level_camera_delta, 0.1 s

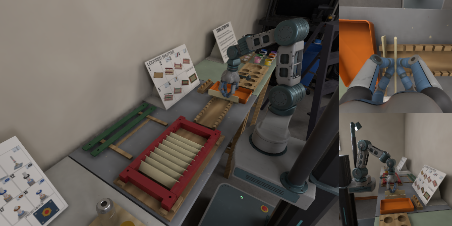R 351 620 1046, 0 100 1, -98 0 -22, 7, tips 0 -13 156, 13 0 156, 0 13 156, -13 0 156. Base. Camera 696, 0 59 81, 100 -1 0

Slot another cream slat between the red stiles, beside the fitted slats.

R491476486496500503493t500522486i466500475m500467475r532500476 B500500500
